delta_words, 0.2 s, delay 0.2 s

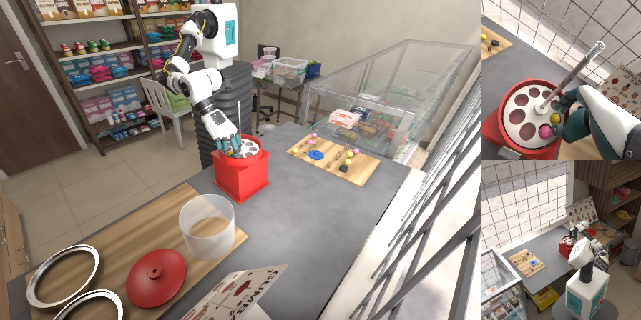R -44 406 581, 7 100 6, 66 0 -75, 28, tips 14 25 125, 24 68 126, 6 68 126, -10 40 65, -22 39 58. Base. Camera 584, -2 61 79, 100 3 0

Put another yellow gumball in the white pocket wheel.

R up 14 open 1t500500500i500500500m500500500r500500500l500500501 B500500500
